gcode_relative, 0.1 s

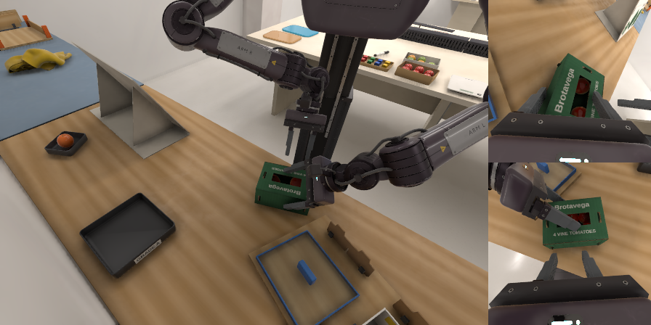R 272 -59 887, 53 2 -85, 4 -100 0, 47. L 387 -58 858, -14 -70 -70, -87 -24 42, 91. Base. Camera 848 -42 1373, -69 -22 -69, -32 95 2

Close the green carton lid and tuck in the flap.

T2 G91 G1 X0.0 Y0.0 Z0.0 A0.0 B0.0 C0.0 S90.4
